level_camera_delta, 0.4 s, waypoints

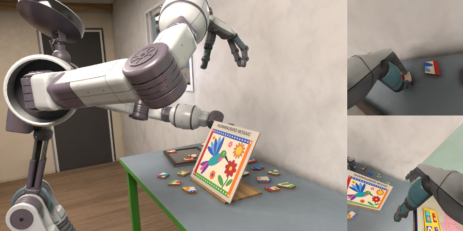R 178 -8 1053, 0 100 0, 97 0 24, 119, tips 21 -14 152, 30 130 154, 6 130 155. L 318 508 1596, 8 99 -7, -64 0 -76, 13, tips 21 -34 154, 24 -79 155, 9 -54 90. Base. Camera 538, -1 16 99, 100 6 0

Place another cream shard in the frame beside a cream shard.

R501500500 L500495500500500500487t502478494i503520494m500500494 B500500500
